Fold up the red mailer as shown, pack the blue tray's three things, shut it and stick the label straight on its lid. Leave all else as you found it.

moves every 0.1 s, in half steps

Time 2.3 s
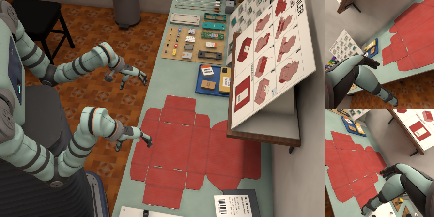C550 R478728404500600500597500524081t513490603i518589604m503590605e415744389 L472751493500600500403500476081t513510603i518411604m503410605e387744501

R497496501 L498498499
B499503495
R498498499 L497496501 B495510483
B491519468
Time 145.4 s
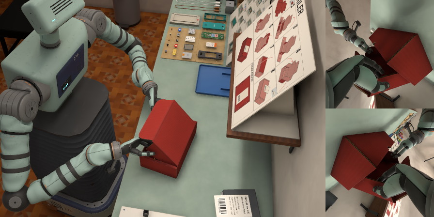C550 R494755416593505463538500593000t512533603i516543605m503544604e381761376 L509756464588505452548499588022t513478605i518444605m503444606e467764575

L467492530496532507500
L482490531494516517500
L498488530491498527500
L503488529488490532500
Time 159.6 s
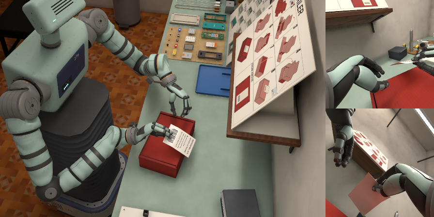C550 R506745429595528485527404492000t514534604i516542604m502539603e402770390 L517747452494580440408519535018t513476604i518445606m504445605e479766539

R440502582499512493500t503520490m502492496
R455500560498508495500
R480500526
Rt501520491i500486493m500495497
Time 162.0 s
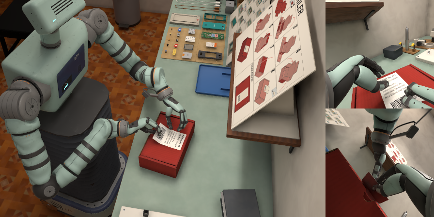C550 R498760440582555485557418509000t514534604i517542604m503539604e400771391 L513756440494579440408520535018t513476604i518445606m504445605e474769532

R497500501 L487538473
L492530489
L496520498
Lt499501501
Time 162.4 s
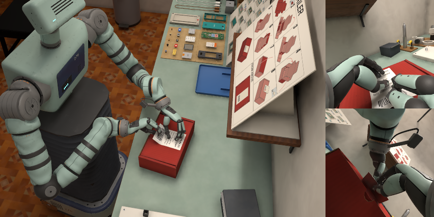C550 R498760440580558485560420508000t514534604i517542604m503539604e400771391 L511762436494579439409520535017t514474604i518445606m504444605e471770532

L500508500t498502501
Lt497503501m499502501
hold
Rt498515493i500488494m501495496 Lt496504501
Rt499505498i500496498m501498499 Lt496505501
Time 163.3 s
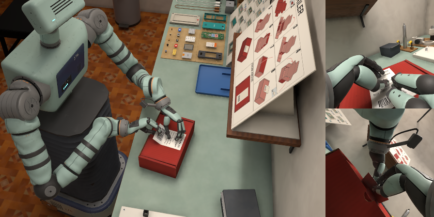C550 R498760440580558486560420508000t514532604i516544604m502540604e400771391 L511762436495579439409521535017t515474604i518445606m504445605e472770532

Rt500494500i501506500m500508500
Rt499493500i501506501m500510501 Lt493507501
Rt498493500
Rt497495500i500503501m501505501 Lt492508501
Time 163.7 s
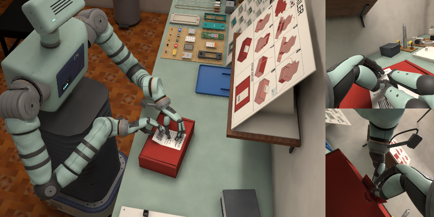C550 R498760441580558486560420508012t515526604i517550605m503550605e400771391 L511762436494579439409521535017t515474604i518445606m504445605e472770532

R497496501
R495494502t496498500i500501500 L498512499
R490492502 Lt491509501m499501501
R485492503 Lt491509500
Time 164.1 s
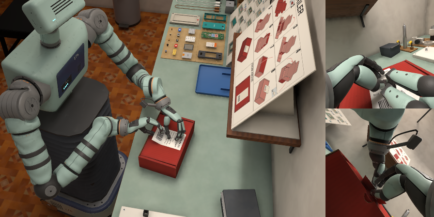C550 R498760441580558486560420508016t513523605i517552605m503552605e400771391 L511762436494579439409521535017t515475605i518445606m503445605e472770531

R479494505 L500514500
R474492507t498501499 Lt490508500
R468488506 L502514501
R463480490t500502499 Lt488503500m500495502
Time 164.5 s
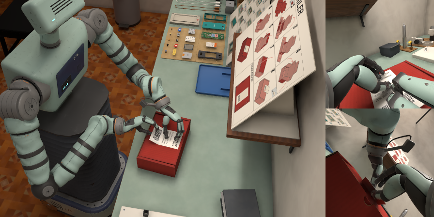C550 R493759442580558486559420508016t510523604i517552605m503552605e397772391 L511761436494579439409520535021t516481605i518445606m503449605e472771532

R466478469t502503500 Lt487501500
R475480458 Lt486501499m500495502
R479482458 Lt486501499m500495502
R488488476 Lt485501499
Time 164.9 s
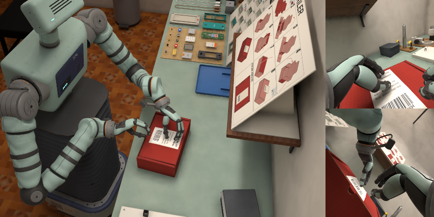C550 R486754434580558486560420509014t512526604i517552605m503552605e391767383 L511761436494579439408520535021t516479605i518445606m503447605e472770531

R497494492 Lt485500498m500495501
Lt485500498
Lt484499498
hold
Lt494496499i500503499m500502499
R504500500 Lt497491498i500506498m500505498
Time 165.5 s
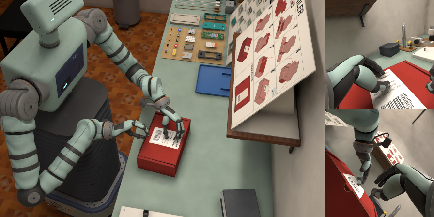C550 R485754433580558486559420508013t512526604i517552605m503552605e391766382 L510762436493579439408519535022t515479605i518446605m503443606e472771531

Lt499485496i500509497m500507498
R504500500 Lt499485495i499508497m500507498
Lt500491497
Lt499510503i500492503m499499502
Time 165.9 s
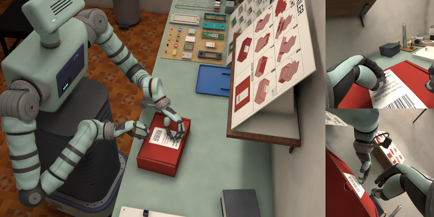C550 R486754433580558486560420508013t512526604i517552605m503552605e391766382 L511762436494579439409521535001t514464600i517454602m505446603e472771532

Lm499498503
R496492491499498497500 L501504503i501492502
R492478462499490493500e470460453 L501494503t498507502
R488466440499484488500t501495500i500506500m500506500 L499484502t498511501i500495500m498494502
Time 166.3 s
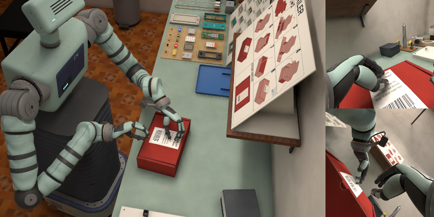C550 R485752429582556488557419511013t512526604i517552605m503552605e388763377 L511762436494579439409520535015t514473604i518446605m504446605e472770531

R486462432498484486500t500489500i500511500m500511500 L497480501t498517501i500490500m498487501
R483460433497484485500t500485500i500516500m500516500 L495482502501500503500t499517500i500486500m499485499
R482460434496484487500t500482500i500517500m500517500 L490488506501498503500t500516500i500483500m500484499
R484462435497484487500t500482500i500518500m500518500e435450482 L487494507500496504500m501490499e500498500
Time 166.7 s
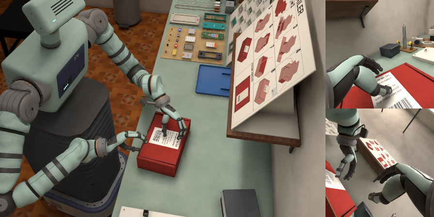C550 R482744414588547498547414519043t512512604i517567605m503568605e375745364 L510759436494580440408519535049t512492605i518431605m503430606e472770530

R486462436498482486500t500481500i500518500m500518500 L486498506500496504500e504496505
R487468446497486487500t500485499i500511500m500514500 L486498506503496504500e509496505
R493484470i500507500 L486498506503498504500e509496505
Ri500503499 L487498504502498505500e505498503
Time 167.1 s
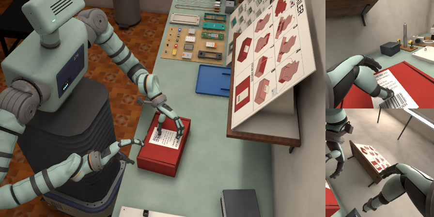C550 R480738403591541506538411525081t512493604i518585605m503586605e364743366 L507759437493580440407516532060t512497605i518425605m503425605e473769531

R501498503501500498500 L487498504500496504500e498500499
Rm500501500 L486498506500496504500e495502497
Ri500501500 L486498506e500500500
L487502504501498503500e503498504
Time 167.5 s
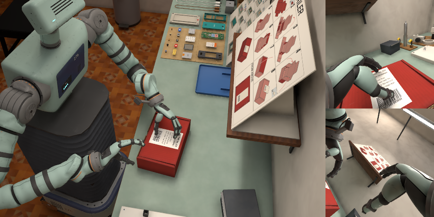C550 R480738403591540507538411524081t512491604i518587605m503587605e363744367 L504759437492580440405513530060t512497605i518425605m504425605e473770531

L494512504e501500507
L498520504
L498518504
L499510502
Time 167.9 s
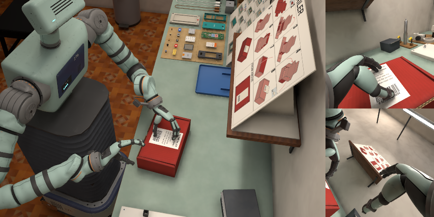C550 R480738403591540507538411524081t512491604i518587605m503587605e364745367 L504762438491580441405512529060t514497605i518425605m504424605e472770533

hold
L500500500
L500482500
L502464510t497505500i500496500m499496500
